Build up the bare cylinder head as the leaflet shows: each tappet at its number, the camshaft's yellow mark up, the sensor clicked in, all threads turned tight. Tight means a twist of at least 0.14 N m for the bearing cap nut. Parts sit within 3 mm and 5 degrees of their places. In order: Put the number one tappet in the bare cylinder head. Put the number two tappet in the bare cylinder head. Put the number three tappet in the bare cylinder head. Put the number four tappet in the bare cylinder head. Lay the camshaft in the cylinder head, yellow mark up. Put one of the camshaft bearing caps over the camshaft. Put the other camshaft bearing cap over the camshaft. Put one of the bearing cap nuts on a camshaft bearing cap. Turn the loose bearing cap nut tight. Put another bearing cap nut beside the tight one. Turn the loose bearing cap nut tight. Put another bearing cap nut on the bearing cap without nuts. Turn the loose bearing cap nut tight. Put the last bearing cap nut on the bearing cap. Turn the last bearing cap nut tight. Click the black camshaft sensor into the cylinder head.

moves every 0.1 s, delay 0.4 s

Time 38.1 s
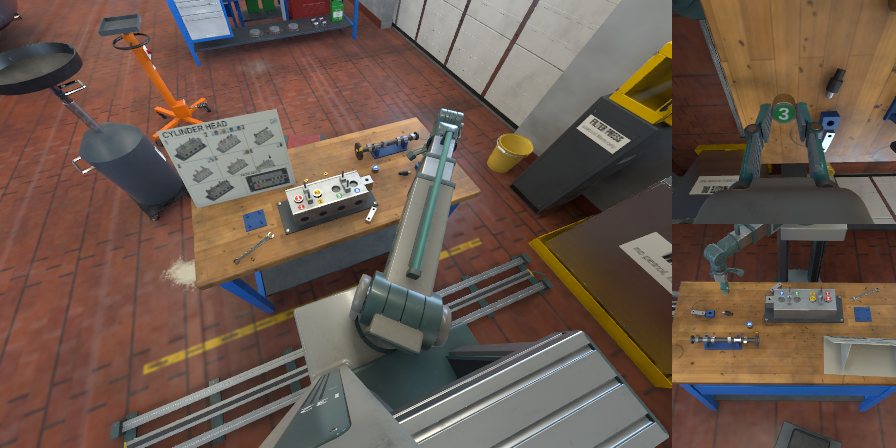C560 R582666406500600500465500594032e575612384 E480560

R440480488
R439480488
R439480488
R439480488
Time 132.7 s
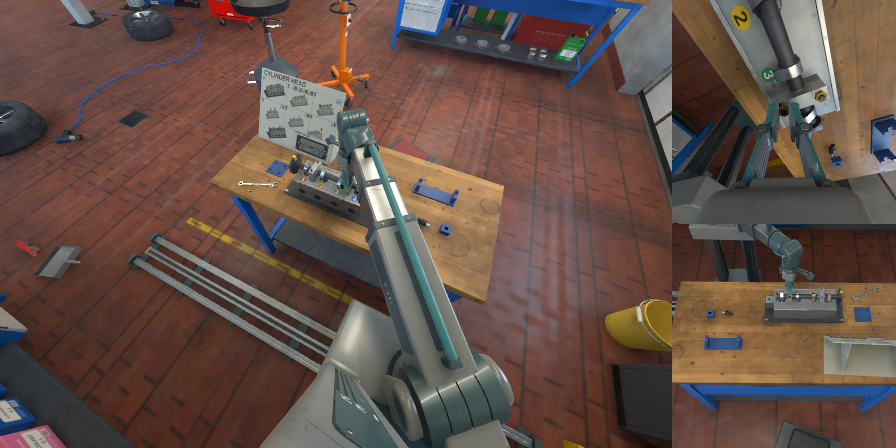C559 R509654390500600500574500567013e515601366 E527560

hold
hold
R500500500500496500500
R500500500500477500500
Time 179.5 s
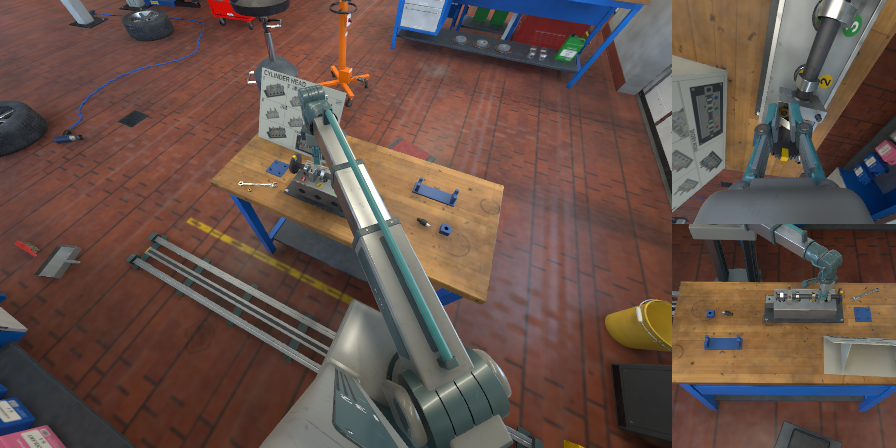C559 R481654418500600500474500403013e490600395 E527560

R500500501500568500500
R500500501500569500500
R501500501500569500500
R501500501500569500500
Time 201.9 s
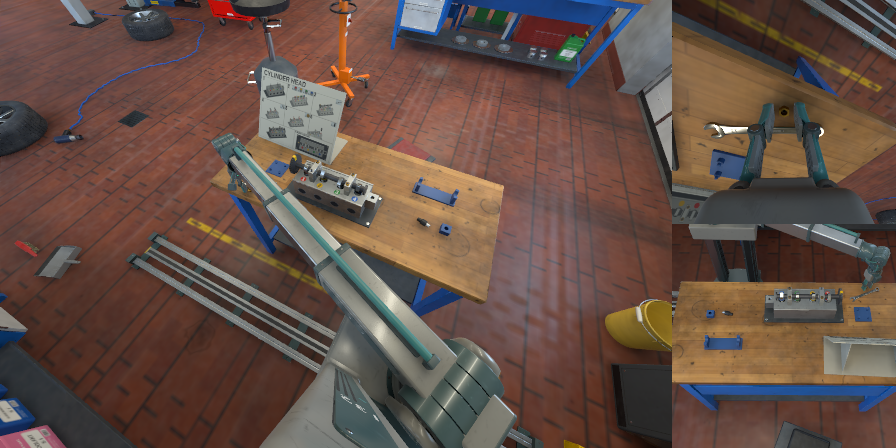C559 R405690411500600500400500500026e421632392 E527560

hold
hold
R500480500500494500500
R502459500500486500500
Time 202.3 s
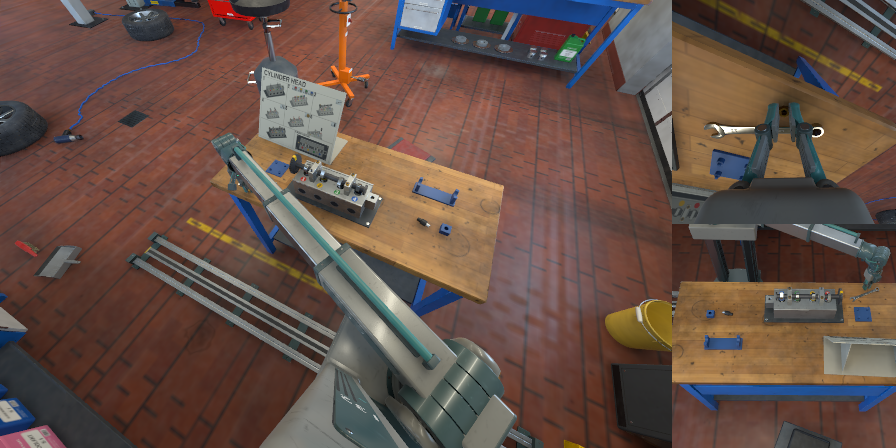C559 R405690411500600500400500500013e421632392 E527560

R509441499500471500500
R518438498500459500500
R530443498500451500500
R542450497500448500500
R553461496500447499500
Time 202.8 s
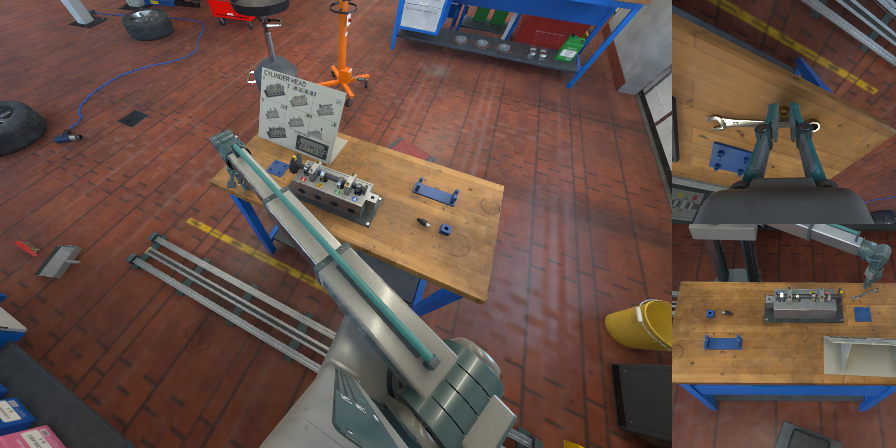C559 R405685411500600500400500493013e421627392 E527560

R560470496500447499500
R563476496500447499500
R565479496500447500500
R565479496500447500500
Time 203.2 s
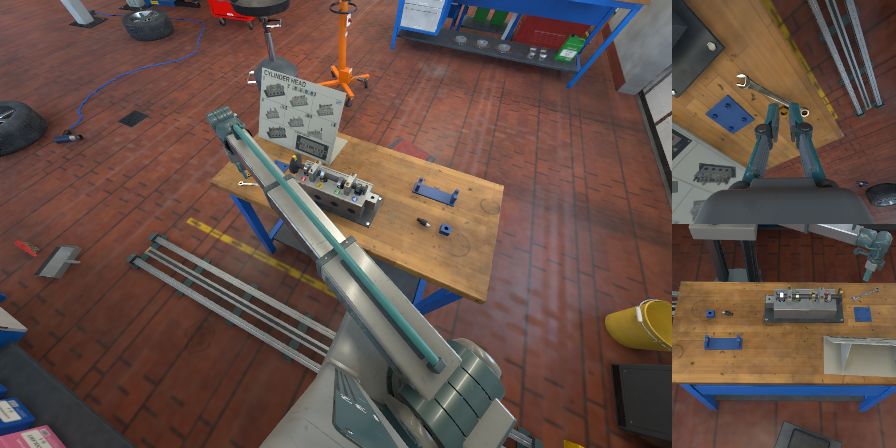C559 R414664410499600500418500443013e430609391 E527560

R566479495500447500500
R566481496500447499500
R565483496500447499500
R562490496500451499500
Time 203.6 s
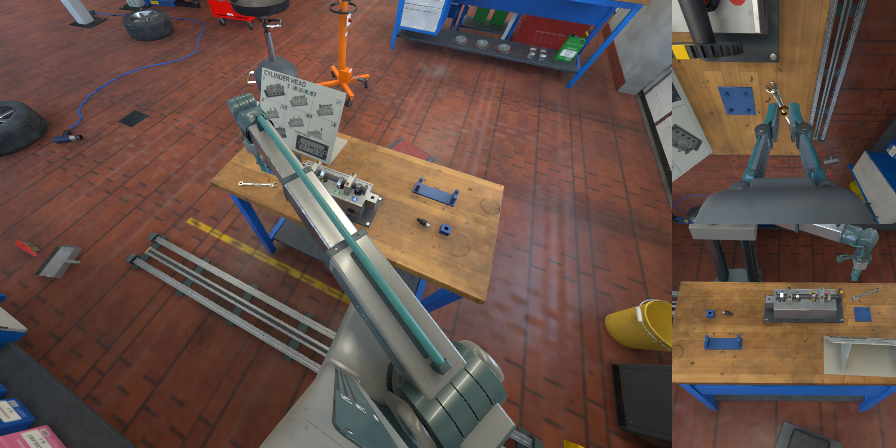C559 R436654409500600500469500405013e450600388 E527560

R556499496500457499500
R541510497500472499500
R525517498500486500500
R510515499
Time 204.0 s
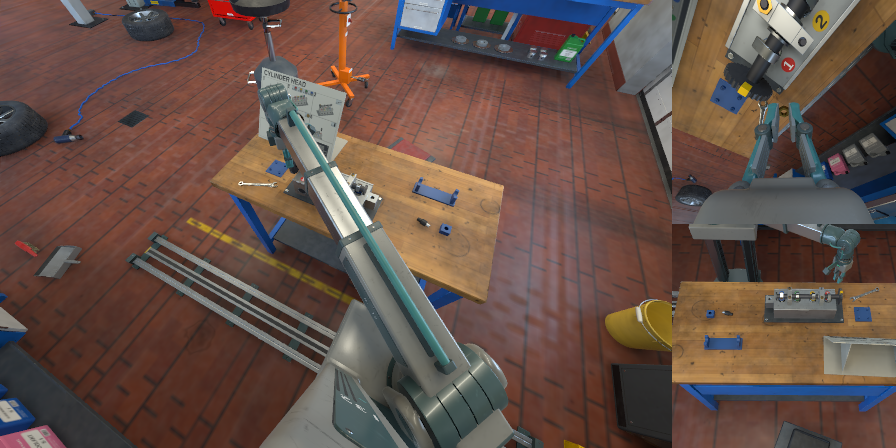C559 R459647408500600500532500405013e471595386 E527560

R504508500500499500500
hold
hold
hold
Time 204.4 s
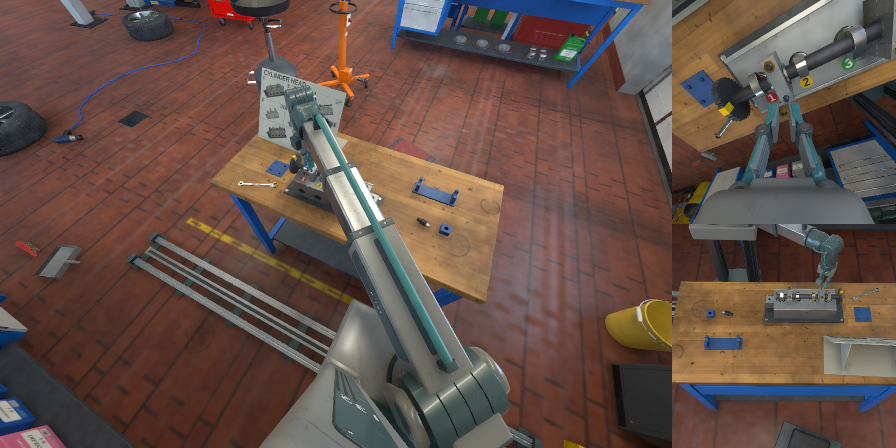C559 R475649406500600500566500425013e485596384 E527560

R499501500
R499502500
R499504501
R500505501
R500505500
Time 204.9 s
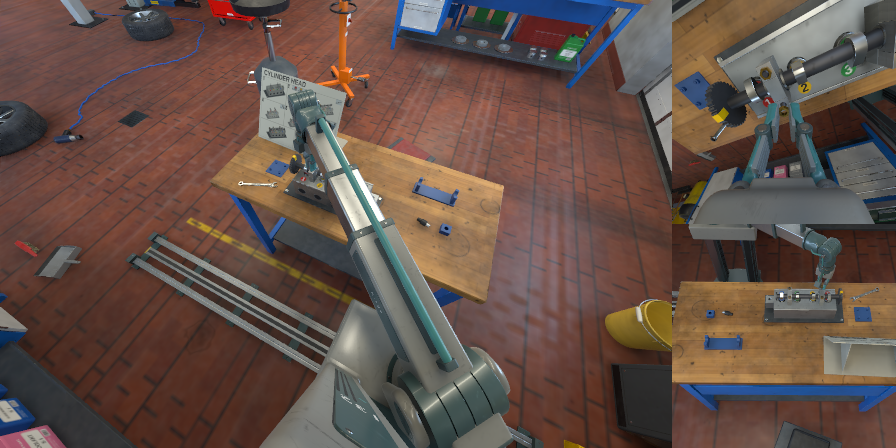C559 R476651406500600500566500425013e486598384 E527560

R500505500
R500504500
hold
hold
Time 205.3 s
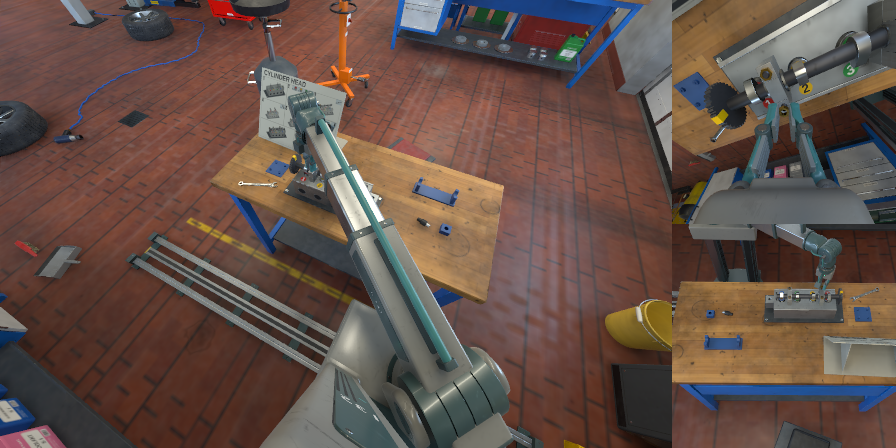C559 R476653407500600500566500425013e485599384 E527560

R500501500500523500500
R500500500500546500500
R500500500500563500500
R500500500500567500500
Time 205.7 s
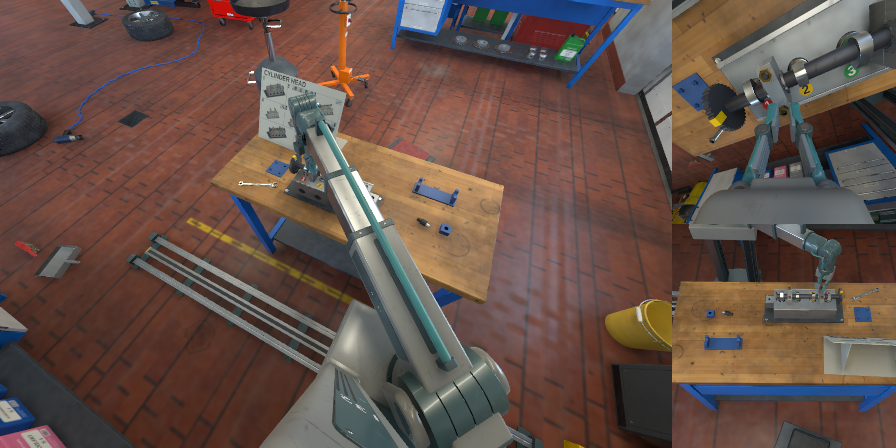C559 R476654407500600500566500425013e485600384 E527560

R500500500500568500500
R500500500500568500500
R500500500500568500500
R500500500500568500500
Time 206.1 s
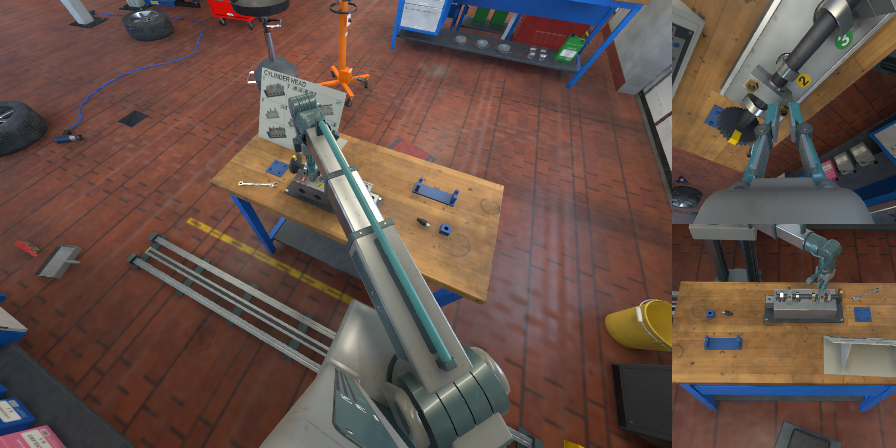C559 R476654406500600500519500402013e486600384 E527560

R500500500500568500500
R500500500500568500500
R500500500500568500500
R500500500500568500500
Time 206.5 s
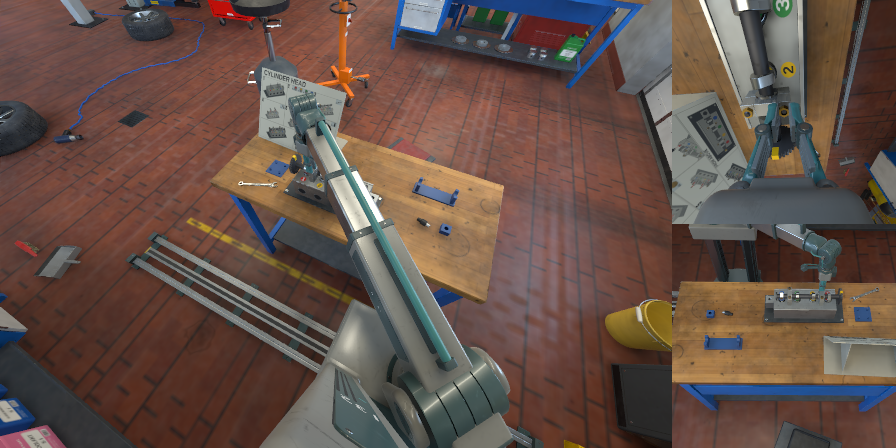C559 R476654406500600500441500419013e486600384 E527560

R500500500500568500500
R500500500500568500500
R500500500500568500500
R500500500500568500500
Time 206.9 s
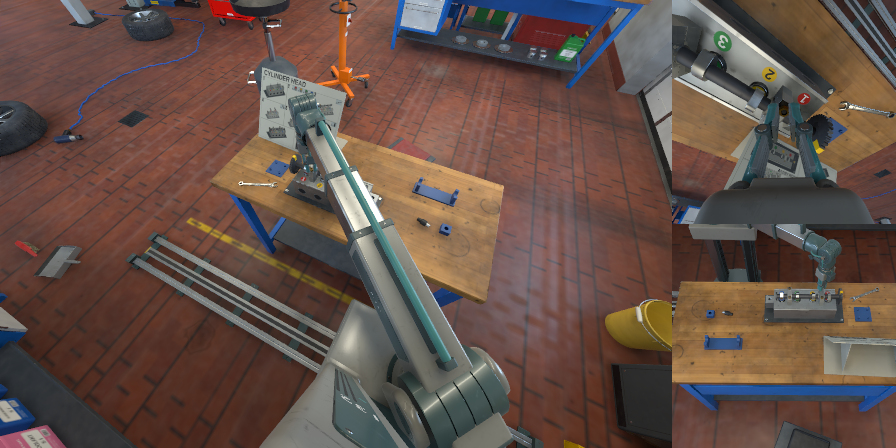C559 R476654406500600500401500489013e486600384 E527560

R500500500500569500500
R500500500500569500500
R500500500500568500500
R500500500500568500500
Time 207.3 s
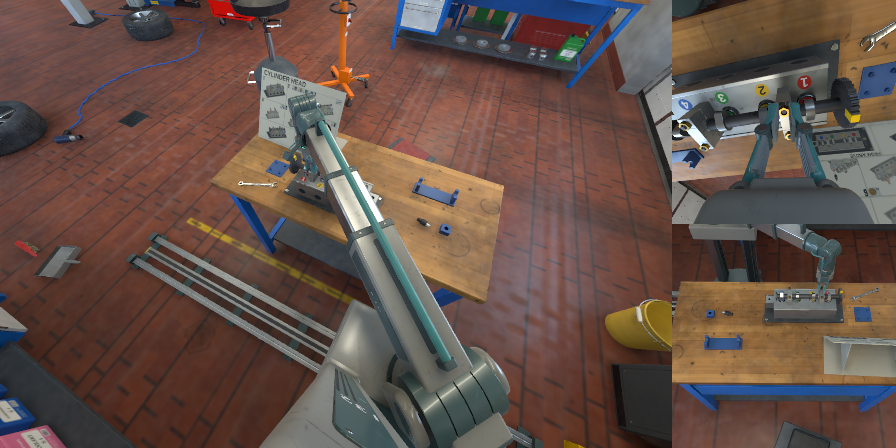C559 R476654406500600500424500565013e486600384 E527560

R500500500500568500500
R500500500500565500500
R500500500500545500500
R500500500500523500500
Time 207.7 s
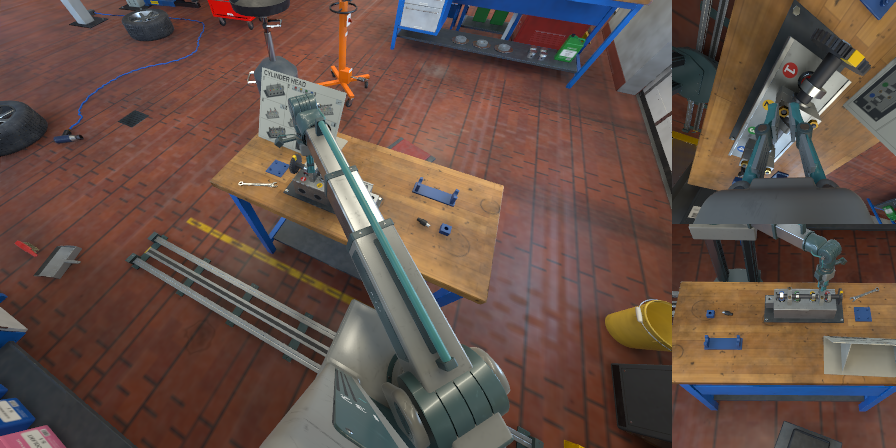C559 R476654406500600500497500600013e485600384 E527560

hold
hold
hold
R500500500500500500510
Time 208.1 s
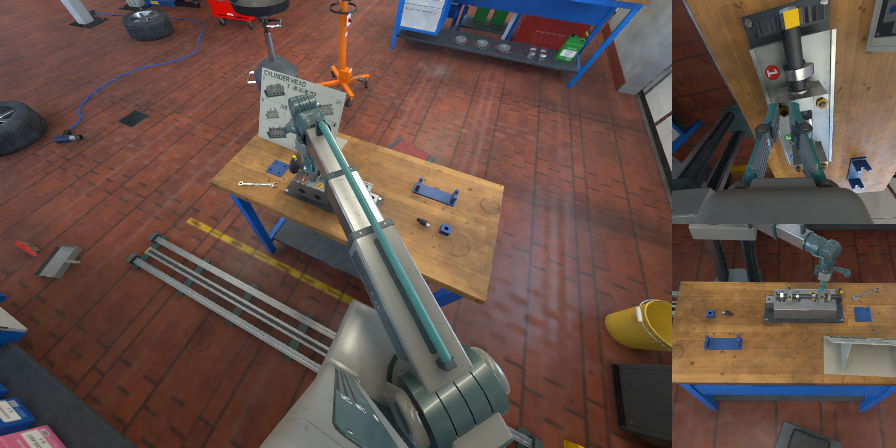C559 R476654406500600500561500579013e486600384 E527560

R500500500500500500509
hold
hold
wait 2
R500500500500496500500
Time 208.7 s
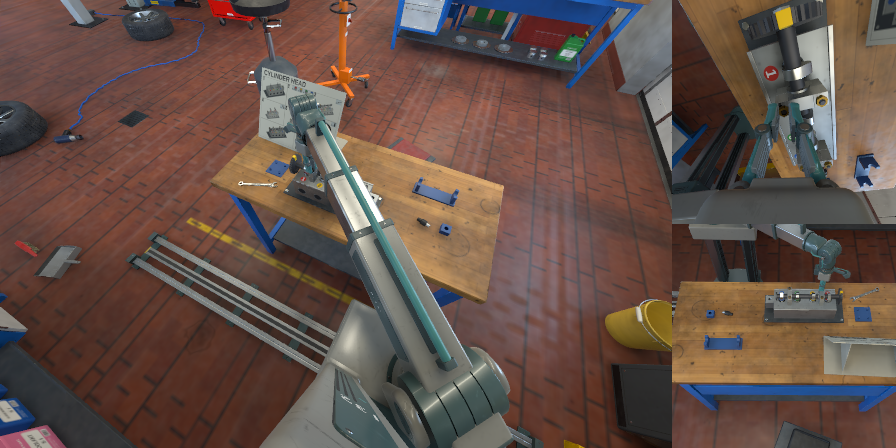C559 R476654406500600500563500577013e486600384 E527560

R500500500500477500500
R500500500500455500500
R500500500500439500500
R500500500500433500500
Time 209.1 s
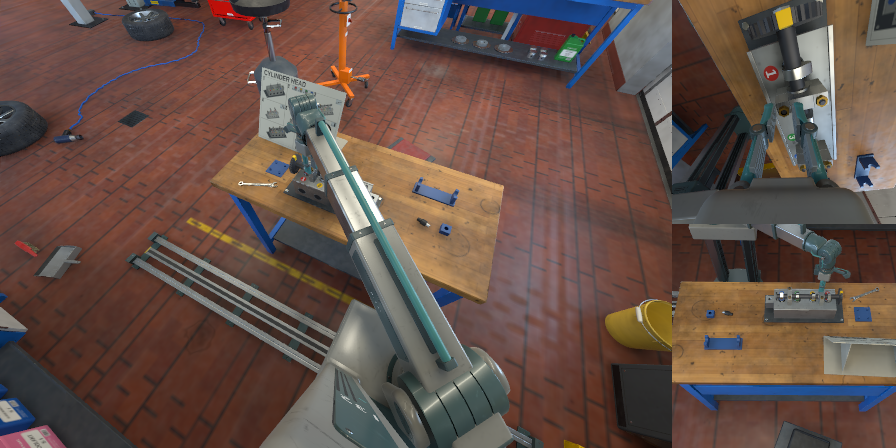C559 R476654406500600500563500578022e486600384 E527560

R500500500500431500500
R500500500500431500500
R500500500500431500500
R500500500500431500500
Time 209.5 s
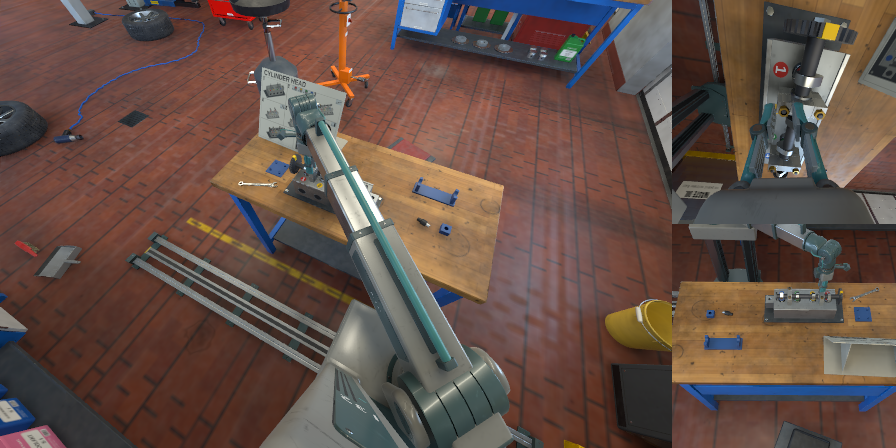C559 R476654406500600500515500599022e486600384 E527560

R500500500500431500500
R500500500500431500500
R500500500500431500500
R500500500500431500500
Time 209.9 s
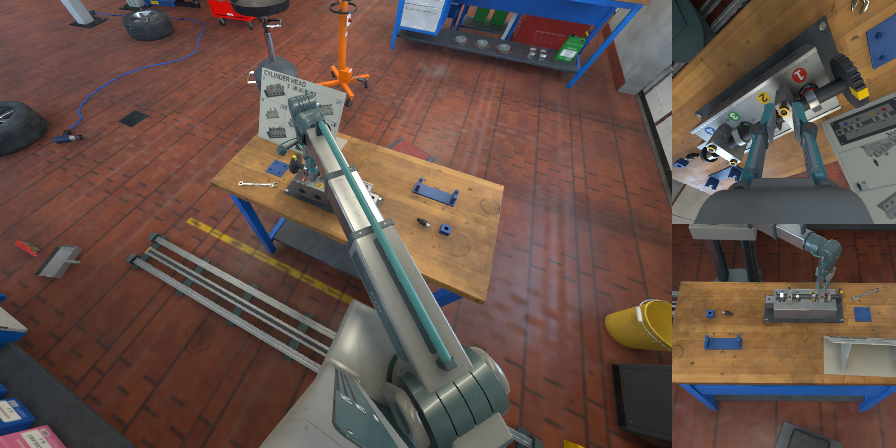C559 R476654406500600500437500577022e485600384 E527560

R500500500500431500500
R500500500500431500500
R500500500500431500500
R500500500500432500500
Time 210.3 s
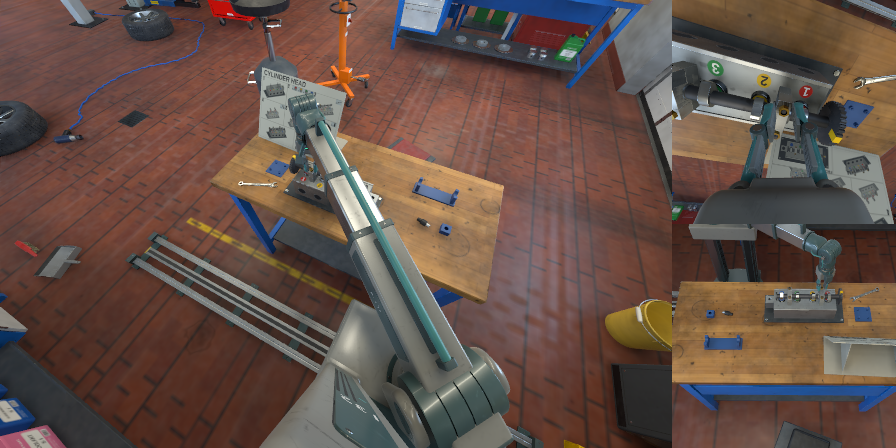C559 R476654406500600500400500504022e485600384 E527560

R500500500500432500500
R500500500500431500500
R500500500500431500500
R500500500500435500485
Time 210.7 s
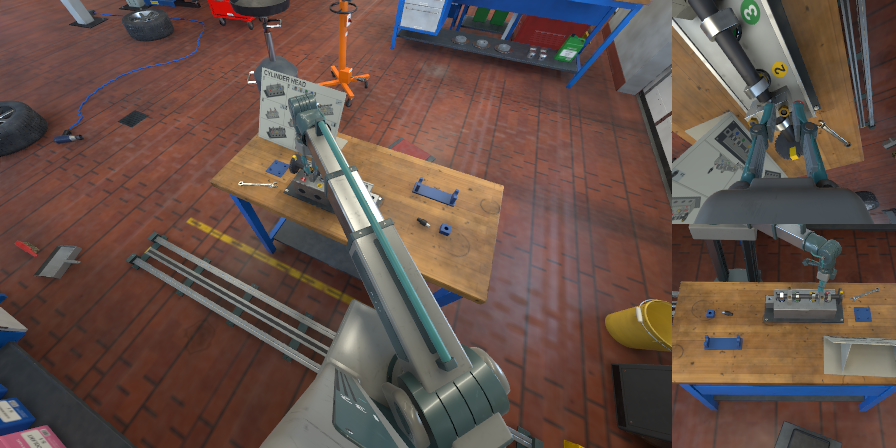C559 R476654406500600500430500429022e486600384 E527560

R500500500500454500500
hold
R500500500500494500500
R500500500500506500500
